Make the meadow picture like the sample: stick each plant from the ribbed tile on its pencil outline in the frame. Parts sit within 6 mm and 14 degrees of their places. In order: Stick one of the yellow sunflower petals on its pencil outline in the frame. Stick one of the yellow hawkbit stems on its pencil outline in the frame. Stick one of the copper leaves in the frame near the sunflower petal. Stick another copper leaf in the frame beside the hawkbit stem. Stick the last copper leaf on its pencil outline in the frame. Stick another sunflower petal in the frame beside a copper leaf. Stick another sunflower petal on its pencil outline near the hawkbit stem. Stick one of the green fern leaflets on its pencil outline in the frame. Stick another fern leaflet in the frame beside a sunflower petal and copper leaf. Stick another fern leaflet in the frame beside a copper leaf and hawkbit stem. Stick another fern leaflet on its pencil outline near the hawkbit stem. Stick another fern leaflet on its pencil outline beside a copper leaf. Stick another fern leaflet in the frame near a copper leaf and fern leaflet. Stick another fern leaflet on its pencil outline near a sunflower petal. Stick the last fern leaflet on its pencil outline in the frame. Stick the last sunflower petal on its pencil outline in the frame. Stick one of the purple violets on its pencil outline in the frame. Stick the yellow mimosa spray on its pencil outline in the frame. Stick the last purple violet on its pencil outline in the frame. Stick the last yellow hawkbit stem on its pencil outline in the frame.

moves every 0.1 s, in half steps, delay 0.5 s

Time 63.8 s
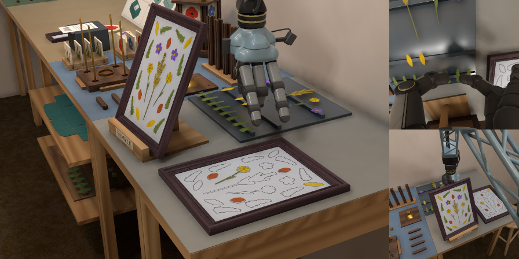C525 R530618550500600500525500403018t500478658i530624657m500520660r470625657e453464537

R493520530
R498514513
hold
hold
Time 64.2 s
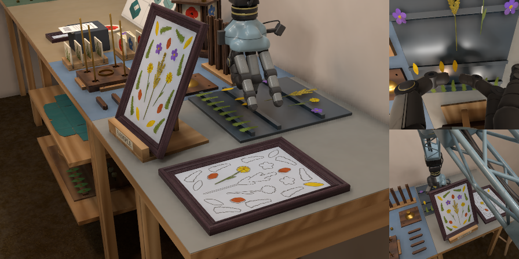C525 R527621570500600499529499404018t500478658i530624657m500520660r470625657e449470547

R500500498
hold
R500502500
R500512500502498500500
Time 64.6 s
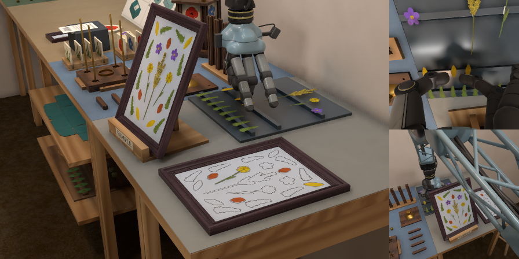C525 R527624575500600499530499405018t500478658i530624657m500520660r470625657e449473550

R498522500
R500522498
R498514500
R498508500
hold
